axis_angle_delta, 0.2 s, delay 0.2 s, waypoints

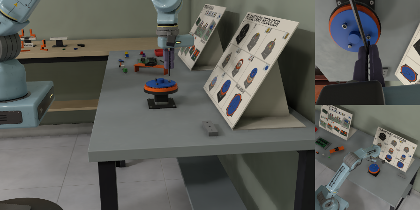R 597 -118 124, 1 0 -100, 98 20 1, 3. Camera 469 -1267 349, 8 95 -29, 100 -9 -2

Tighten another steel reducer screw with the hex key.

position: -0.1 -0.2 0.0; rotation: 0.00 0.00 1.00 40.1; gripper: 0.0
